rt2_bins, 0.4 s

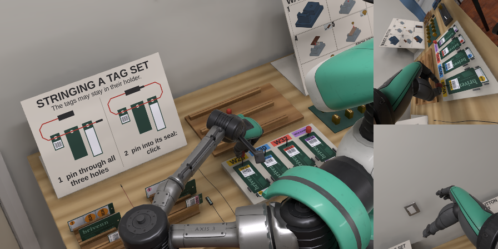R 457 -237 1324, 80 49 -34, 59 -75 31, 96, tips 15 -12 123, 21 106 124, 4 106 125, -13 107 122, -28 104 102. L 397 -16 923, 28 -1 -96, 5 100 0, 4, tips 15 -33 124, 16 -58 125, 7 -45 63, -10 -42 56, -22 -42 51. Camera -266 766 1995, 54 -49 -69, -71 -70 -7

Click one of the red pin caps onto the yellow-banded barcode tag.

0 128 128 128 128 128 128 0 128 128 128 128 128 128 128 128 128 128 128 128 128 128 128 127 127 120 128 128 128 254 128 128 128 128 128 128 128 128 128 128 128 128 128 128 128
